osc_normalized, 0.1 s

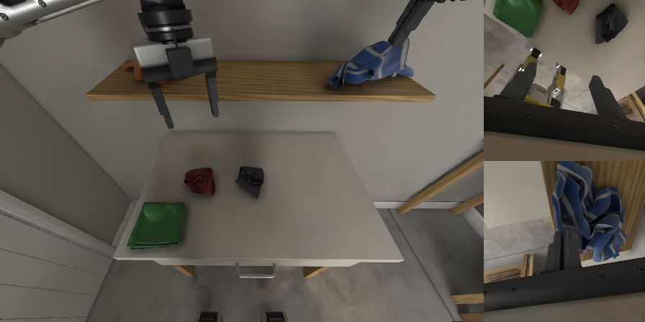R 548 -326 1245, 20 -5 -98, 98 10 19, 2. L 403 94 1154, -12 -6 -99, 41 -91 0, 77. Base. Head 0 49. Camera 118 0 1344, 66 0 -75, 0 -100 0

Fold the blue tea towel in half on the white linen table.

[-0.026, 0.013, 0.065, 0.036, -0.025, 0.001, 1.00, 0.000, 0.000, 0.000, 0.000, 0.000, 0.000, -0.41, 0.000, 0.000, 0.000, 0.000, 0.000]
